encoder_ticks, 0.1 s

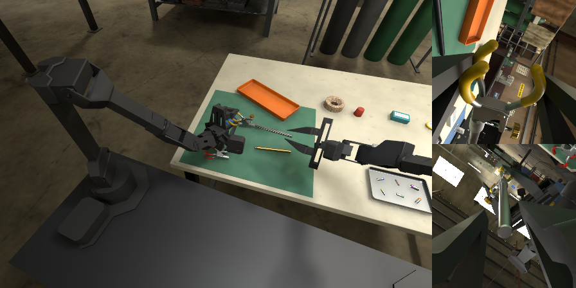R joints 42 19 113 120 51 170, 357 -13 137, 9 99 -13, -64 -4 -77, 25. L joints 62 2 136 -122 51 62, 375 165 133, 92 -33 -20, 23 6 97, 46. Camera -137 29 639, 58 24 -78, 38 -93 0
2531,2265,3329,3417,2626,3978,25,2753,2069,3599,660,2627,2755,46

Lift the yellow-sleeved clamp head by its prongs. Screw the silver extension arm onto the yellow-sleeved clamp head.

2531,2265,3329,3419,2627,3793,25,2753,2069,3599,660,2626,2755,36
